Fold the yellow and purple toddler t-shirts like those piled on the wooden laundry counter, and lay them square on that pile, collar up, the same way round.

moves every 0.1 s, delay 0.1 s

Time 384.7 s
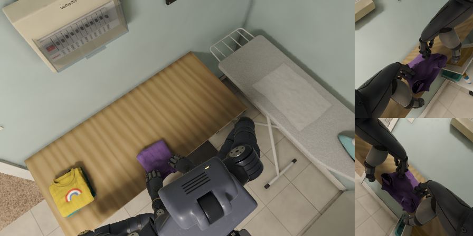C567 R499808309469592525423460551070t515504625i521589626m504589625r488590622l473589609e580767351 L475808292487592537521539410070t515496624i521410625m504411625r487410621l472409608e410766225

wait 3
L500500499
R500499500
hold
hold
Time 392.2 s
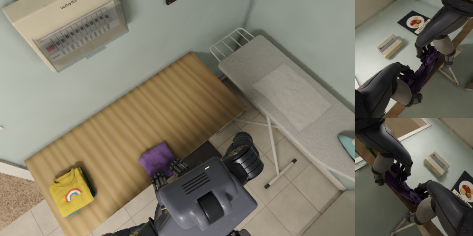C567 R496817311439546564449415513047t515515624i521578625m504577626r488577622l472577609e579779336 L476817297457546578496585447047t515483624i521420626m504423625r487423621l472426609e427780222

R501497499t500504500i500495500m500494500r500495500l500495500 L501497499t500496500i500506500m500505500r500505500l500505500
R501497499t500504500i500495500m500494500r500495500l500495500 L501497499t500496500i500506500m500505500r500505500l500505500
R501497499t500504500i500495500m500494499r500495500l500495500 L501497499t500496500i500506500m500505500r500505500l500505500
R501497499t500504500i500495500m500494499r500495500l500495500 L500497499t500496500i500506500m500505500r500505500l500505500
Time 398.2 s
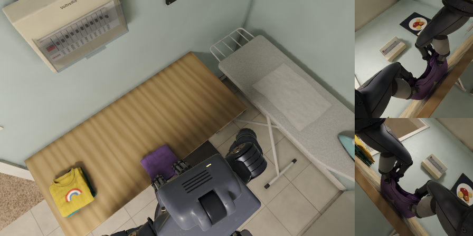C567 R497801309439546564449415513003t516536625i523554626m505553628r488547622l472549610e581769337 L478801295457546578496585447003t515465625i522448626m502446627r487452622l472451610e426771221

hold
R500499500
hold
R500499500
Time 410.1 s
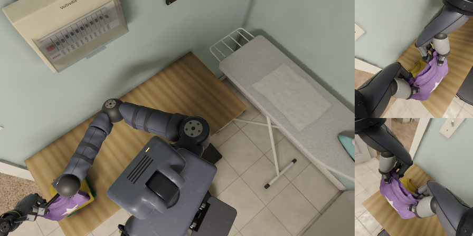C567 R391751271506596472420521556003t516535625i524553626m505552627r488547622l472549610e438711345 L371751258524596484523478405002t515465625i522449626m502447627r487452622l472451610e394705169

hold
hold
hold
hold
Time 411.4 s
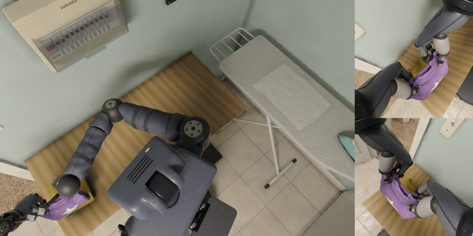C567 R391751271506596472420521556003t516535625i524553626m505552627r488547622l472549610e438711345 L371751258524596484523478405002t515465625i522449626m502447627r487452622l472451610e394705169

R503521499495499496500e503505506 L503522498495499497500
R500521502494500496500e505512507 L500521500495499496500
R498518504494500496500 L498518504494500496500
R496514507494500496500 L496514507494500496500
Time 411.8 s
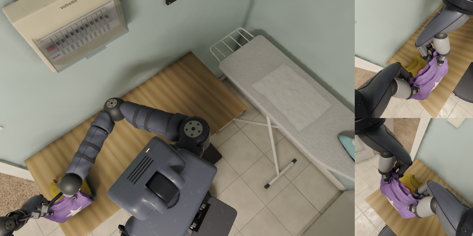C567 R392759270511593465421529554003t516535625i524553626m505552627r488547622l472549610e439713348 L372759256529593479524471407002t515465625i522449626m502447627r487452622l472451610e393708171

R492509512494500496500 L492509512494500496500
R489506516494500496500 L489505516494500496500
R488505518494500496500 L488505518494500496500
R488507517493500496500 L488507517494500496500
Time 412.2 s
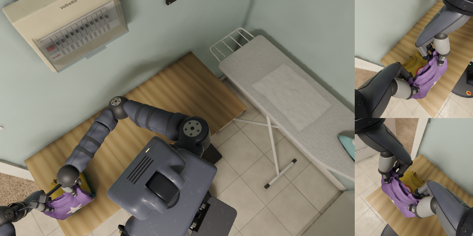C567 R389764275516589458423538551003t516535625i524553626m505552627r488547622l472549610e442717352 L369764261535589470522462410002t515465625i522449626m502447627r487452622l472451610e387710180

R489509517494500496500 L489508516494500496500e488502530
R490509515494500496500 L490509515494500497500e489501530
R490510515494500496500 L490510515494500497500e491501529
R490511515494500496500 L490512515494501496500e492505532
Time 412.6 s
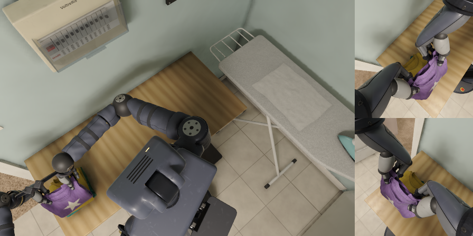C567 R384767281522583449426548547003t516535625i524553626m505552627r488547622l472549610e445721356 L364767267540583463519452414002t515465625i522449626m502447627r487452622l472451610e382712193

R490512515495500496500 L489512515495501497500
R490514515495500497500 L490514514495500497500
R490515514495500497500 L490515513495500497500
R491516513496500497500 L491516513496500497500
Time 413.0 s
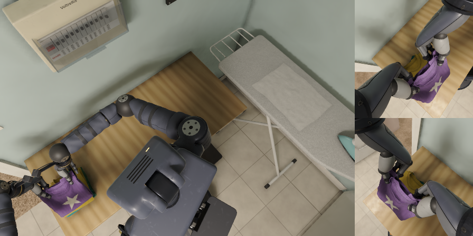C567 R380772288527578443429556542002t516535625i524553626m505552627r488547622l472549610e447724357 L360772274545578456516445418002t515465625i522449626m502447627r487452622l472451610e379714206

R493517511497500498500 L492517512497500498500
R493518510497500498500 L493518510497500499500
R494519509 L494519509497500499500
R494519509498500499500 L494519509498500499500
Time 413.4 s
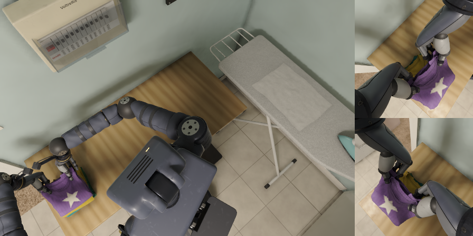C567 R376780293530573439431561539002t516535625i524553626m505552627r488547622l472549610e448728356 L356780279548573452514440421002t515465625i522449626m502447627r487452622l472451610e379717218

R494519510498500499500 L494519509498500499500
R494517509 L494518509
R496510505 L497511505
R499504501500500500500 L499503501
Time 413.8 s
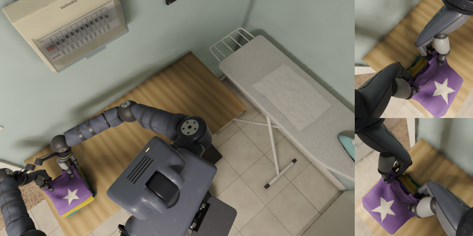C567 R373788297531571437432563537002t516535625i524553626m505552627r488547622l472549610e449731353 L354788282549571450513437423002t515465625i522449626m502447627r487452622l472451610e381721229

Re499497501
R501499499
hold
hold
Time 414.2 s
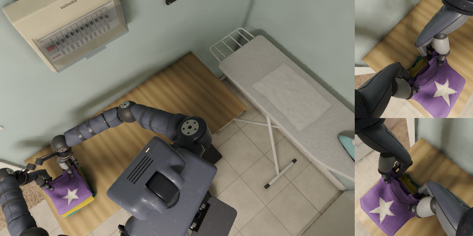C567 R373789297531571437432563537002t516535625i524553626m505552627r488547622l472549610e448731353 L353789282549571450513437423002t515465625i522449626m502447627r487452622l472451610e381721230

hold
R500502500t503532486i496484493m499489494r499503501l499502500 L499502500t504466485i498517492m502509495r500498500l500498500
R499503500t500513495i497499498m498504498r499511501l498510501 L499503500t502486494i499501498m502496498r500489501l498488501
R499502501t499489500i499516500m499515500r499522502l498523501 L499503501t501509499i500482501m501479501r499479501l499476501
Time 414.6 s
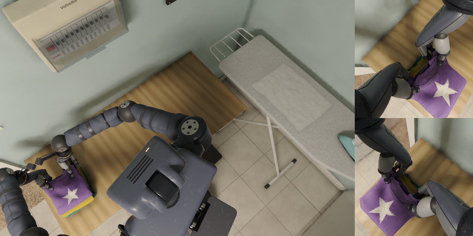C567 R373789297531571437432563537003t516535625i524553626m505552627r488548622l472549609e448731353 L353789283549571450513437423003t514465625i521448626m503447626r487452622l472451610e381721230

R499500502501500501500t499480500i499523500m501526500r499529501l501526500 L498501502501500501500t501520500i501479500m501478499r500478500l500475500
R498499503502500501500t500477500i498518499m501521499r501520499 L498499503502500501500t500524500i501481499m500482499r501485499l501485499
R498498503502500502500t500487500i499511499m501511498r501509498l502509499 L498497503502500501500t500514500i500488499m500493499r501491499l502492499
R497496503503500502500t500497499m500502498l501504499 L498496504503500502500t500504500i500495499r500493499l501496499
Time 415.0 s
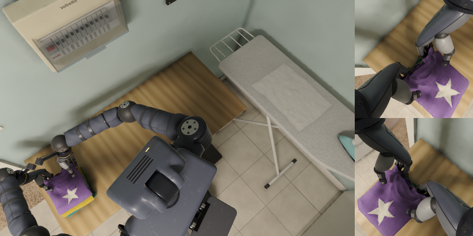C567 R372790298530572438431562538040t515520625i521574626m504575627r486576623l471576610e448731353 L352790284548572451513438422038t515480625i521428626m504425626r487429622l471425610e381722231

R497496505504500502500t500501500i500501500 L497495505504500503500
R496496506505500503500m500499500 L496495506505500503500t500499500
R496496507505500504500 L495496507505500504500l500499500
R495495507506500505500 L495496507506500504500
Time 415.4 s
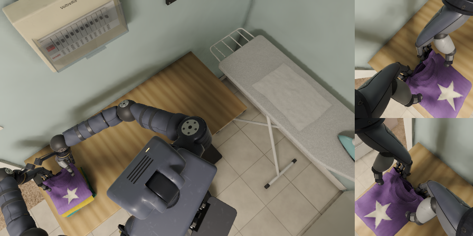C567 R371788300528577442429557542046t515516624i521577625m504577625r487577622l472579609e448729354 L351788286546577455515443419046t515484625i521423625m504423626r487422621l472421609e381721229

R495494507507500505500 L495495507507500505500
R495493507508500505500 L495494507508500505500e498496487
R495493506508500506500 L495493507508500505500
R495492506507500505500 L496491506507500505500
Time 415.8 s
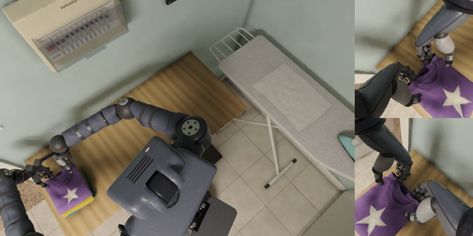C567 R368786303522584450425547547045t515517624i521577625m504577625r487577622l472580609e447727355 L348786289540584463519453414046t515483624i521423625m504423626r487422621l472420609e380720225

R496489505506500504500 L497490505506500504500
R499487505506500504500 L497487502506500505500
R501484504507500505500 L497484500507500505500
R503480502508500506500e500485508 L498480498508500505500
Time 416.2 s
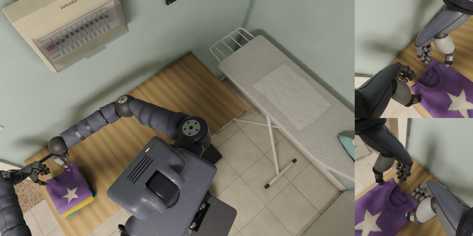C567 R366782306515590459422537551045t515517624i521577625m504577625r487577622l472580609e447723357 L346782292533590471522463410046t515483624i521423625m504423626r487422621l472420609e379719220

R505477498508500506500 L500477496508500505500
R507475496507500505500 L502474493508500505500
R508476494507500504500 L503475491507500505500
R505485496504500503500 L502485494504500503500
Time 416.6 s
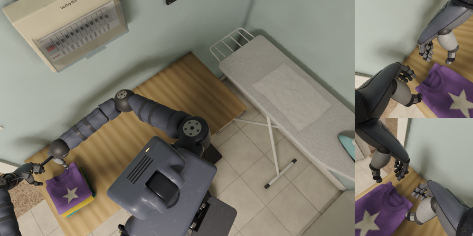C567 R368773306507595469420524555045t515517624i521577625m504577625r487577622l472580609e447717360 L346773290526595482524476406046t515483624i521423625m504423626r487422621l472420609e379716209

R502495498501500501500 L501495498
R500500501
hold
hold
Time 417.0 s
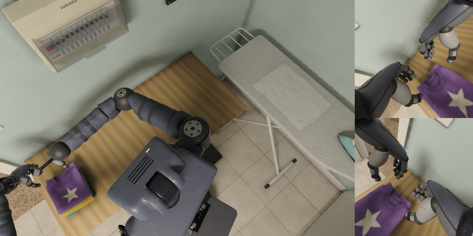C567 R369769305505596473419520556045t515517624i521577625m504577625r487577622l472580609e447715360 L346769289523596486525480405046t515483624i521423625m504423626r487422621l472420609e380715205

hold
hold
R500500499
hold
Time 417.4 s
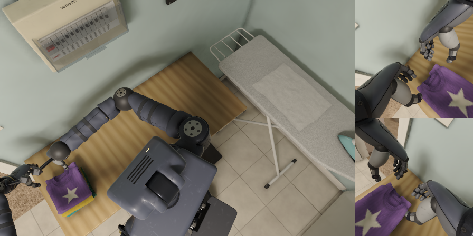C567 R369769305505596473419520556045t515517624i521577625m504577625r487577622l472580609e447715360 L346769289524596486525480405046t515483624i521423625m504423626r487422621l472420609e380715205

hold
hold
hold
B498500500
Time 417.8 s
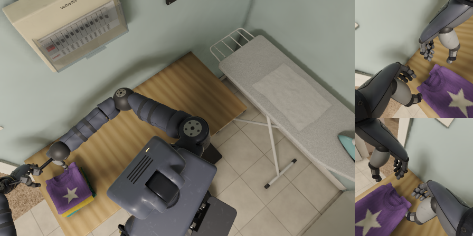C567 R369769305505596473419520556045t515517624i521577625m504577625r487577622l472580609e446715360 L346769289524596486525480405046t515483624i521423625m504423626r487422621l472420609e380715205

B490500500
B480500500
B469500500
B459500500
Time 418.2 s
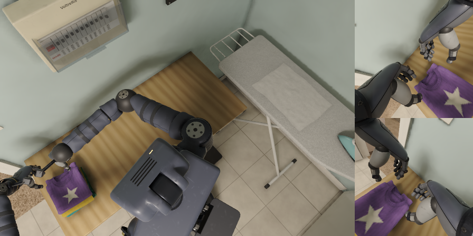C567 R373769303506596473419520555045t515517624i521577625m504577625r487577622l472580609e450715358 L350770287524596485525479405046t515483624i521423625m504423626r487422621l472420609e383715203

L504497498 B450500500
B443500500
B438500499
B435500499
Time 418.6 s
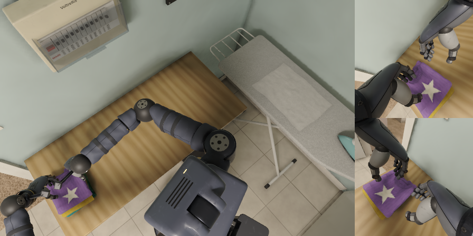C567 R393769291505596473419520556045t515517624i521577625m504577625r487577622l472580609e468715348 L371769275524596486525480405046t515483624i521423625m504423626r487422621l472420609e401715193

B433500499
B433500500
B435500500
B439500500
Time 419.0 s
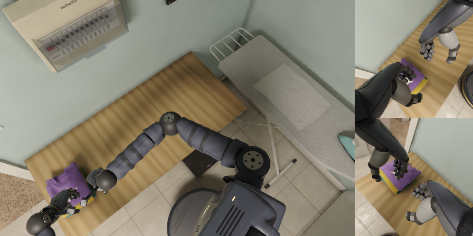C567 R419769277505596473419520556045t515517624i521577625m504577625r487577622l472580609e493715334 L396769261523596486525480405046t515483624i521423625m504423626r487422621l472420609e426715179

B444500500
B451500500
B460500500
R499501501 B470500499
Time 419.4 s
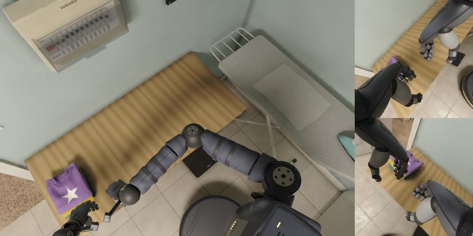C567 R439768266505596473419520556045t515517624i521577625m504577625r487577622l472580609e515715322 L417768250523596486525480405046t515483624i521423625m504423626r487422621l472420609e448715167

B480500499
B491500500
hold
hold
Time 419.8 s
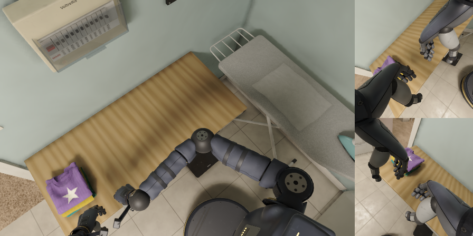C567 R446768262505596473419520556045t515517624i521577625m504577625r487577622l472580609e523715317 L423768246523596486525480405046t515483624i521423625m504423626r487422621l472420609e456715162

B500500500
hold
hold
hold
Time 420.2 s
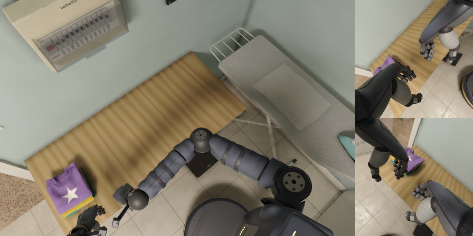C567 R445769262505596473419520556045t515517624i521577625m504577625r487577622l472580609e523715317 L422769246524596486525480405046t515483624i521423625m504423626r487422621l472420609e456715162

hold
hold
hold
hold
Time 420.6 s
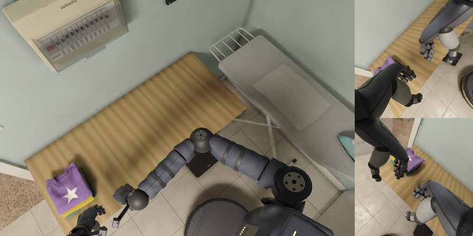C567 R445769262505596473419520556045t515517624i521577625m504577625r487577622l472580609e523715317 L422769247524596486524480405046t515483624i521423625m504423626r487422621l472420609e456715162

hold
hold
hold
hold
hold
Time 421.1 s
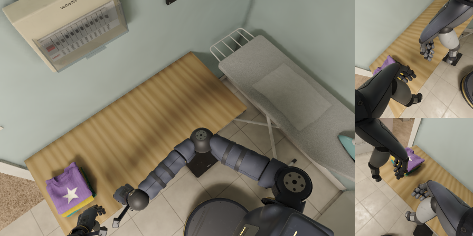C567 R445769262505596473419520556045t515517624i521577625m504577625r487577622l472580609e523715317 L422769246524596486525480405046t515483624i521423625m504423626r487422621l472420609e456715162

done
